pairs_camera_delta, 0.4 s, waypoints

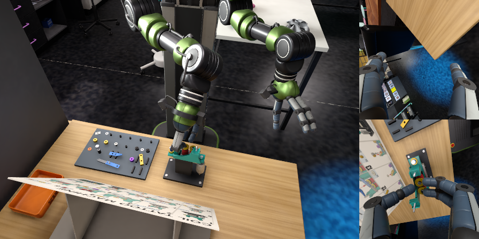R 15 69 668, -3 72 70, 46 -61 64, 12, tips 0 -15 130, 12 14 131, -12 14 130. L 338 21 713, 20 98 6, -21 -1 98, 126, tips 0 75 145, 12 -74 147, -12 -74 147. Base. Camera 1533, 1 -69 -72

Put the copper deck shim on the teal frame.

R: position x=-5 y=-14 z=-12 rotation rx=-0.1 ry=+0.2 rz=-0.2 grip=-2 thumb thumb_x=+0 thumb_y=+3 thumb_z=-2 index index_x=+0 index_y=-2 index_z=-1 middle middle_x=+0 middle_y=-1 middle_z=-1 | L: position x=+0 y=+0 z=+0 rotation rx=+0.2 ry=+0.2 rz=+0.0 index index_x=+0 index_y=+0 index_z=+0 middle middle_x=+0 middle_y=+0 middle_z=+0 | base forward=-1 left=+0 turn_left=+0.0
